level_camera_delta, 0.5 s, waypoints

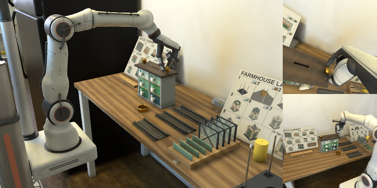R 130 458 1447, 0 100 0, 95 0 31, 16, tips 11 41 176, 31 91 177, 9 63 99, -14 59 88, -31 57 80. Base. Camera 694, -1 39 92, 100 2 0

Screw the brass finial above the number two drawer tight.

R500500500500500500484t502521499i502479496m500500500r500500500l500500500 B500500500
